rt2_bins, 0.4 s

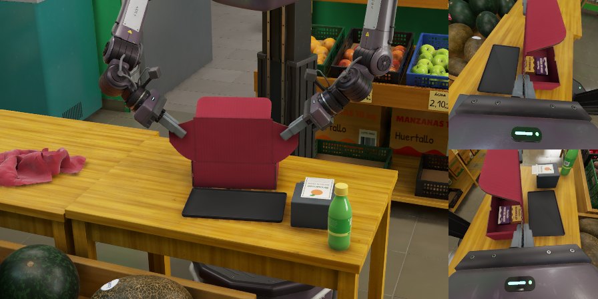R 519 161 158, -45 62 -64, 81 59 0, 2. L 363 376 160, 44 -63 -64, -82 -58 0, 2. Camera 1700 1429 909, -66 -62 -42, -68 73 -2

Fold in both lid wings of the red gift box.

0 126 127 127 127 128 113 255 127 127 128 129 129 142 254
